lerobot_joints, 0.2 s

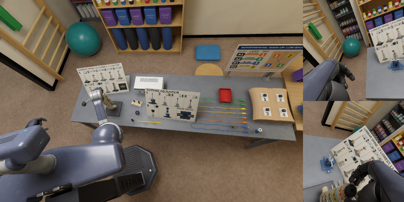R joints -49 29 46 97 -11 -81 -20, 522 -76 280, 0 -2 -100, 95 31 0, 34, tips 15 22 124, 24 71 125, 6 72 125, -10 40 66, -22 39 59. L joints 105 73 -101 115 74 -39 14, 423 332 343, 17 -26 -95, -98 0 -17, 30, tips 15 -16 124, 15 -78 125, 7 -43 74, -10 -40 66, -21 -39 59. Torso joints 748. Base. Camera -120 -439 1305, 42 0 -91, -30 -94 -14
{"right_j1.pos": -49.3, "right_j2.pos": 29.2, "right_j3.pos": 46.2, "right_j4.pos": 97.0, "right_j5.pos": -10.7, "right_j6.pos": -81.3, "right_j7.pos": -20.0, "right_grip.pos": 35, "right_thumb_x.pos": 14.5, "right_thumb_y.pos": 22.2, "right_thumb_z.pos": 124.2, "right_index_x.pos": 23.5, "right_index_y.pos": 71.1, "right_index_z.pos": 125.3, "right_middle_x.pos": 6.0, "right_middle_y.pos": 71.5, "right_middle_z.pos": 125.3, "right_ring_x.pos": -9.8, "right_ring_y.pos": 40.5, "right_ring_z.pos": 65.8, "right_little_x.pos": -21.8, "right_little_y.pos": 39.5, "right_little_z.pos": 58.8, "left_j1.pos": 105.1, "left_j2.pos": 72.7, "left_j3.pos": -101.3, "left_j4.pos": 115.5, "left_j5.pos": 73.5, "left_j6.pos": -38.6, "left_j7.pos": 14.4, "left_grip.pos": 31, "left_thumb_x.pos": 15.4, "left_thumb_y.pos": -15.6, "left_thumb_z.pos": 124.2, "left_index_x.pos": 15.2, "left_index_y.pos": -77.8, "left_index_z.pos": 125.2, "left_middle_x.pos": 6.6, "left_middle_y.pos": -43.3, "left_middle_z.pos": 74.3, "left_ring_x.pos": -9.6, "left_ring_y.pos": -40.1, "left_ring_z.pos": 65.7, "left_little_x.pos": -21.2, "left_little_y.pos": -38.7, "left_little_z.pos": 59.2, "t1.pos": 748.0, "forward.pos": 0.0, "left.pos": 0.0, "turn_left.pos": 0.0}

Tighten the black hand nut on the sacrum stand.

{"right_j1.pos": -38.0, "right_j2.pos": 32.5, "right_j3.pos": 43.3, "right_j4.pos": 91.4, "right_j5.pos": 5.3, "right_j6.pos": -90.4, "right_j7.pos": -47.9, "right_grip.pos": 36, "right_thumb_x.pos": 14.7, "right_thumb_y.pos": 22.1, "right_thumb_z.pos": 124.2, "right_index_x.pos": 23.5, "right_index_y.pos": 70.8, "right_index_z.pos": 125.3, "right_middle_x.pos": 6.0, "right_middle_y.pos": 71.8, "right_middle_z.pos": 125.3, "right_ring_x.pos": -9.8, "right_ring_y.pos": 40.4, "right_ring_z.pos": 65.0, "right_little_x.pos": -21.7, "right_little_y.pos": 39.5, "right_little_z.pos": 59.0, "left_j1.pos": 105.1, "left_j2.pos": 72.7, "left_j3.pos": -101.3, "left_j4.pos": 115.4, "left_j5.pos": 73.5, "left_j6.pos": -38.6, "left_j7.pos": 14.4, "left_grip.pos": 32, "left_thumb_x.pos": 15.5, "left_thumb_y.pos": -15.5, "left_thumb_z.pos": 124.1, "left_index_x.pos": 15.2, "left_index_y.pos": -77.8, "left_index_z.pos": 125.2, "left_middle_x.pos": 6.6, "left_middle_y.pos": -43.3, "left_middle_z.pos": 74.4, "left_ring_x.pos": -9.7, "left_ring_y.pos": -40.0, "left_ring_z.pos": 65.7, "left_little_x.pos": -21.0, "left_little_y.pos": -38.8, "left_little_z.pos": 59.1, "t1.pos": 748.1, "forward.pos": 0.0, "left.pos": -0.1, "turn_left.pos": 0.0}
